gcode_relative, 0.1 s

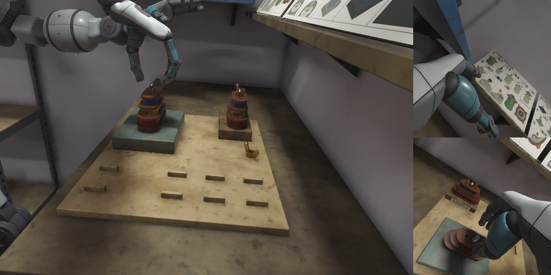R 497 159 179, 2 2 -100, 100 -5 2, 45, tips 21 25 154, 30 90 155, 6 90 154. L 534 388 321, 73 -68 8, -62 -71 -34, 119, tips 21 14 152, 30 -130 154, 6 -130 154. Camera 651 -528 350, -1 90 -43, 100 5 7

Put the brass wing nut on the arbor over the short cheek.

T1 G91 G1 X1.3 Y-0.5 Z1.9 A0.0 B0.0 C0.0 S44.5
